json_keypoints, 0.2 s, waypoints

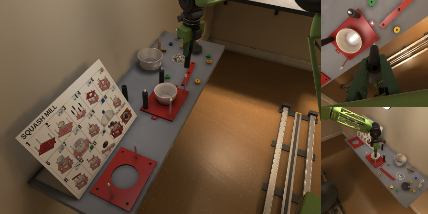R 806 -272 227, 0 0 -100, -20 -98 0, 23. Base. Camera 372 543 855, 40 -57 -72, -81 -58 1
{"arm": {"points": [805.4, -271.9, 347.4, 810.1, -251.0, 227.4, 801.8, -292.8, 227.4]}, "base": [0.0, 0.0, 0.000]}

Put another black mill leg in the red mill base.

{"arm": {"points": [805.2, -270.7, 332.4, 807.3, -261.3, 212.4, 803.4, -280.9, 212.4]}, "base": [0.1, 0.1, 0.000]}
